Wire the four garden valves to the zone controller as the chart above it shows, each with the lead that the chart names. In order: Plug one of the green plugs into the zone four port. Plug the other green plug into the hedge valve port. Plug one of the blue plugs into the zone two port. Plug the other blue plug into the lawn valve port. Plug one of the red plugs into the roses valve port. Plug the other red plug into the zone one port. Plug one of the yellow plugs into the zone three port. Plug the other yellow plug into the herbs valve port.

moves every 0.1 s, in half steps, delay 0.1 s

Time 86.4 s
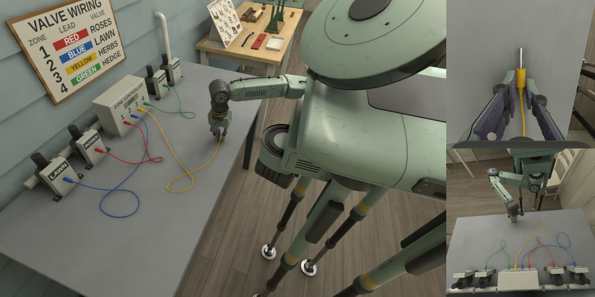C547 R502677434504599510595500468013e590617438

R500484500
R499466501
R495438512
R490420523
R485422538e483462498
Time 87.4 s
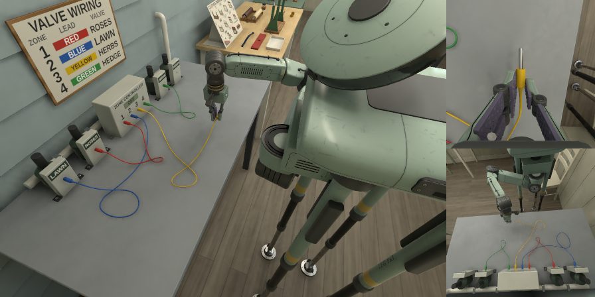C547 R498656446504599509595499468013e585609438

R500500500
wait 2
B500496500
B500490499
B500482498
B499475497
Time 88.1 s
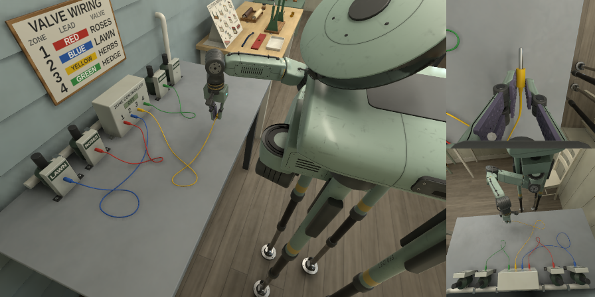C547 R498656447504599510595499468013e585608440

B499469496
B499465495
B500462495
B500460495
B499461495
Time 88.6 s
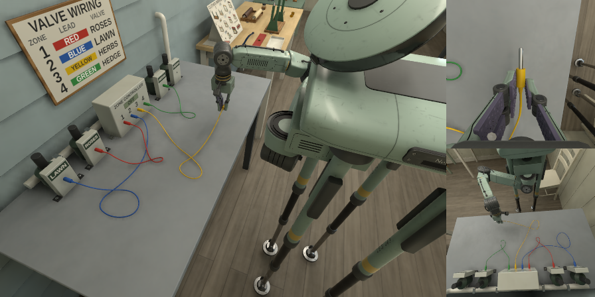C547 R506656465504599510594500466013e592609456

B499463496
B499465496
B500469496
B500475497
B500482498
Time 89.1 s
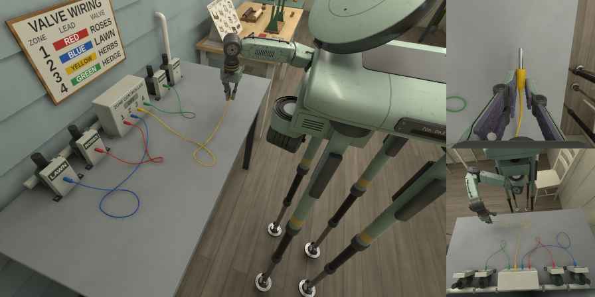C547 R514656485504599510594499465013e601609474

B499489499
hold
hold
hold
hold
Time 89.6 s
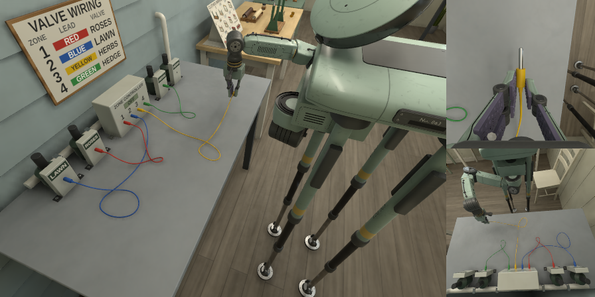C547 R517656490504599510593500464013e603609479

hold
R489500512
R477500525504496501500
R463498542517480505500
R455498554532462509500
